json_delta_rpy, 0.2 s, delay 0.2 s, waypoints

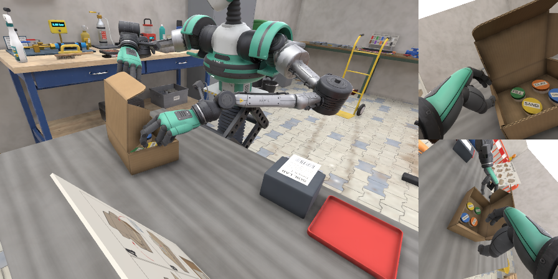R 516 -46 164, 30 3 -95, 29 95 13, 60, tips 14 9 124, 24 84 125, 6 84 125, -10 40 66, -21 39 60. L 585 206 88, 34 -39 -86, -90 12 -41, 31, tips 17 -31 122, 23 -76 125, 6 -77 125, -10 -40 60, -21 -40 54. Base. Camera 871 670 409, -64 -59 -49, -70 71 7

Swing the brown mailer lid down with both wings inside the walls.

{"right": {"position": {"x": 23.2, "y": -23.2, "z": 35.5}, "rotation": {"roll": 5.6, "pitch": 1.9, "yaw": -13.6}, "grip": 0.62, "thumb": {"thumb_x": 0.1, "thumb_y": 0.1, "thumb_z": 0.0}, "index": {"index_x": -0.7, "index_y": 0.4, "index_z": 0.0}, "middle": {"middle_x": -0.4, "middle_y": 0.4, "middle_z": -0.1}, "ring": {"ring_x": 0.0, "ring_y": -0.1, "ring_z": 0.0}, "little": {"little_x": 0.3, "little_y": 0.0, "little_z": 0.1}}, "left": {"position": {"x": -0.2, "y": -0.3, "z": -6.2}, "rotation": {"roll": 0.3, "pitch": 0.1, "yaw": 0.1}, "grip": 0.49, "thumb": {"thumb_x": -2.0, "thumb_y": 15.8, "thumb_z": 2.7}, "index": {"index_x": 1.0, "index_y": -3.0, "index_z": 0.0}, "middle": {"middle_x": 0.0, "middle_y": -0.6, "middle_z": 0.1}, "ring": {"ring_x": 0.0, "ring_y": -0.7, "ring_z": 3.0}, "little": {"little_x": -0.3, "little_y": 0.3, "little_z": 1.9}}, "base": {"forward": -0.1, "left": 0.3, "turn_left": 0.0}}
